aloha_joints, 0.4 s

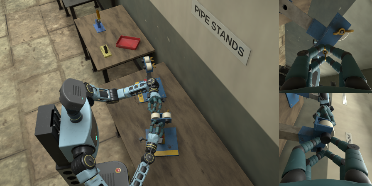R joints 40 52 -59 118 -7 7 53, 489 0 1064, 44 89 10, -27 2 96, 21, tips 18 -18 130, 19 19 131, -19 4 125, -19 -5 126. L joints 28 23 -9 89 -64 88 -31, 483 93 1060, -10 -99 -1, 58 -7 81, 0, tips 19 5 130, 19 -8 131, -19 -6 130, -19 7 130. Torso joints 687. Base. Camera 375 -831 2375, 2 64 -77, 99 -13 -8
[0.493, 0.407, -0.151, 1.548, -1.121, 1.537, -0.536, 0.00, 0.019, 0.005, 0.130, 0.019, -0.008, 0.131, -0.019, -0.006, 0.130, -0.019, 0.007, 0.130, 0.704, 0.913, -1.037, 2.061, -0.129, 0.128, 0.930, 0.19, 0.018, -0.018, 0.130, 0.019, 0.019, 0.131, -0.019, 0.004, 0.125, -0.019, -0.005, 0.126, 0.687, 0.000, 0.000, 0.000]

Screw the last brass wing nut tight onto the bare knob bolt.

[0.492, 0.396, -0.142, 1.546, -1.130, 1.545, -0.635, 0.00, 0.018, -0.022, 0.111, 0.019, 0.034, 0.095, -0.019, 0.032, 0.098, -0.019, -0.031, 0.098, 0.704, 0.916, -1.037, 2.063, -0.128, 0.129, 0.930, 0.06, 0.018, 0.011, 0.114, 0.019, -0.023, 0.102, -0.019, -0.020, 0.107, -0.019, 0.020, 0.108, 0.687, 0.000, 0.000, 0.000]
